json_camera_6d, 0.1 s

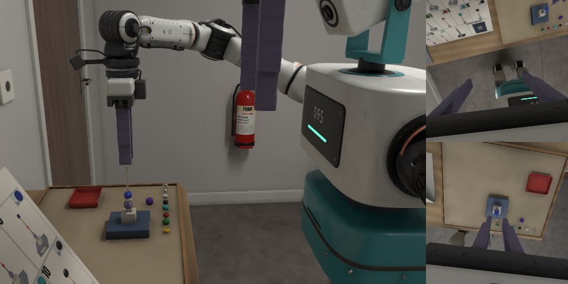R -182 30 816, -2 96 30, -12 -30 95, 27. L 56 -68 507, -2 96 30, -5 -30 95, 128. Base. Camera 453, 2 -96 -29
{"right": {"position": [-0.182, 0.030, 0.816], "rotation": [-0.992, 0.014, -0.122, -0.121, -0.296, 0.948], "gripper": 0.027}, "left": {"position": [0.056, -0.068, 0.507], "rotation": [-0.999, -0.006, -0.053, -0.049, -0.296, 0.954], "gripper": 0.128}, "base": [0.000, 0.000, 0.000]}

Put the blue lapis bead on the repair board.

{"right": {"position": [-0.183, 0.036, 0.818], "rotation": [-0.992, 0.013, -0.122, -0.121, -0.297, 0.947], "gripper": 0.027}, "left": {"position": [0.056, -0.068, 0.507], "rotation": [-0.999, -0.005, -0.053, -0.049, -0.297, 0.954], "gripper": 0.128}, "base": [0.000, 0.000, 0.000]}
